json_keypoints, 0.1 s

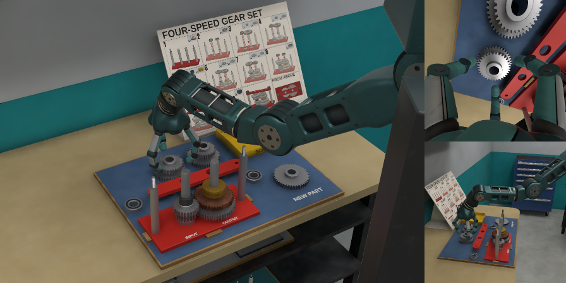R 468 445 64, 0 0 -100, -90 -44 0, 78, tips 0 -48 152, 41 24 152, -41 24 152. Base. Camera -778 336 989, 82 0 -58, 2 -100 2
{"arm": {"points": [467.6, 444.7, 183.8, 512.0, 466.2, 63.9, 423.6, 423.0, 63.7], "thumb": [0.0, -47.6, 152.0], "index": [41.1, 23.7, 152.0], "middle": [-41.0, 23.7, 152.1]}, "base": [0.0, 0.0, 0.000]}

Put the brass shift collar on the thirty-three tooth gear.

{"arm": {"points": [448.1, 430.8, 216.6, 491.2, 452.0, 96.6, 405.4, 409.0, 96.6], "thumb": [0.0, -44.6, 152.1], "index": [39.1, 22.7, 152.0], "middle": [-39.0, 22.7, 152.1]}}
